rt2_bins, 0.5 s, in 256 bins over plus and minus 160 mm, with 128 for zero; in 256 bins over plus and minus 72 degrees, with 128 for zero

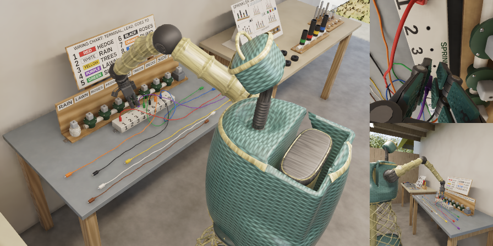R 830 -238 106, -17 -26 -95, 84 -54 0, 12. Base. Camera -266 944 1355, 41 -64 -65, -82 -58 5

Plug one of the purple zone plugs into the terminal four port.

0 133 125 118 128 128 128 255 128 128 128
